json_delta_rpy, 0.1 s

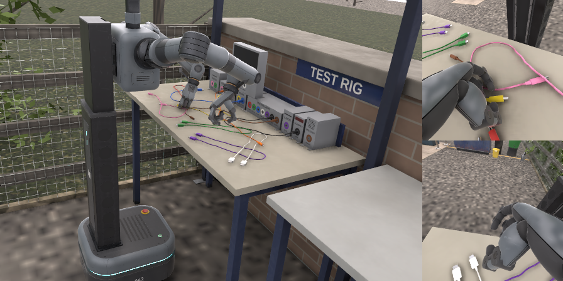R 280 -439 990, 4 -47 -88, -97 18 -14, 18, tips 17 22 108, 26 70 109, 6 44 75, -13 40 67. L 373 186 843, -22 32 -92, 46 87 19, 12, tips 17 -26 108, 26 -66 109, 6 -44 75, -13 -40 67. Base. Camera -473 -1673 1568, 45 79 -41, 88 -47 7

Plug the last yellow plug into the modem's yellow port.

{"left": {"rotation": {"roll": 0.3, "pitch": 0.0, "yaw": -0.1}, "grip": 0.15}}
